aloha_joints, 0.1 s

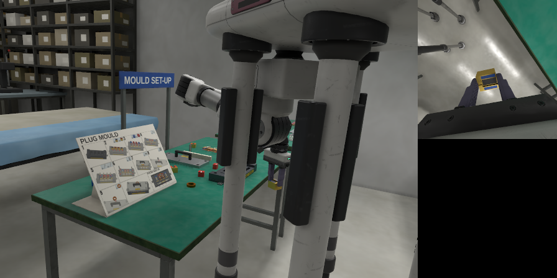R joints -25 103 102 143 92 72 -37, 451 -203 122, 0 0 -100, 98 19 0, 40. Torso joints 682. Base. Camera -467 457 523, 90 -37 -22, -36 -93 6
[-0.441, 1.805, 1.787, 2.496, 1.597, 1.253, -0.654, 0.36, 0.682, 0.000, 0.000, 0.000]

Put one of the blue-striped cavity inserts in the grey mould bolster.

[-0.443, 1.806, 1.785, 2.497, 1.595, 1.253, -0.652, 0.00, 0.682, 0.038, -0.037, 0.068]
